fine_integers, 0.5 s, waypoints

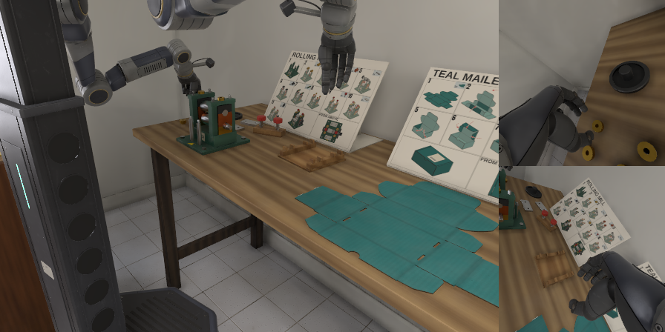R 375 -373 247, 0 0 -100, 94 35 0, 44, tips 15 17 124, 22 76 126, 4 76 126, -13 76 121, -27 78 109. L 563 254 72, 0 0 -100, -86 -50 0, 35, tips 15 -22 124, 24 -72 126, 6 -72 125, -10 -40 66, -21 -39 60. Base. Camera -405 -717 411, 74 54 -41, 59 -81 0
37470,-37340,24723,17905,25789,-4,4361,1502,1748,12419,2152,7604,12568,413,7613,12573,-1267,7629,12121,-2735,7829,10897,56282,25424,7174,27226,-15646,25,3498,1507,-2183,12448,2368,-7188,12551,619,-7175,12523,-980,-4026,6621,-2133,-3882,5985,0,0,0

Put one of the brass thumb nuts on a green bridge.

37490,-37330,24713,17908,25794,-3,4356,1519,1730,12417,2148,7665,12564,417,7618,12569,-1264,7634,12117,-2741,7843,10896,56424,25195,1736,27226,-15647,6,3508,1518,-2159,12448,2366,-7255,12549,617,-7236,12522,-961,-4029,6653,-2110,-3884,5996,-2,-3,1
